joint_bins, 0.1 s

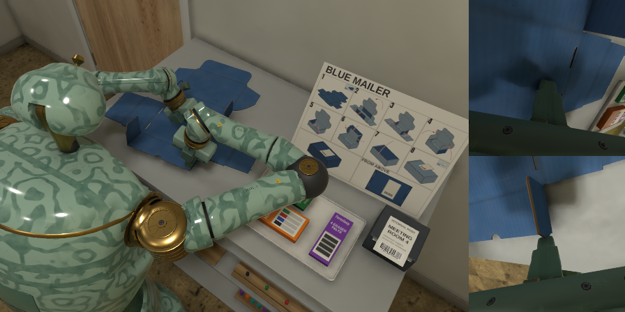R joints 117 45 -93 134 -108 88 -120, 407 -103 840, -2 25 -97, 4 -97 -25, 0. L joints 89 21 -72 96 105 -83 96, 548 -45 797, 3 -55 -84, 3 -84 55, 0. Torso joints 143. Base. Camera -92 -504 1701, 54 28 -80, 48 -88 2

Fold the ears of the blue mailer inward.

130 127 129 123 131 130 123 0 128 128 128 128 128 128 128 0 128 128 128 128
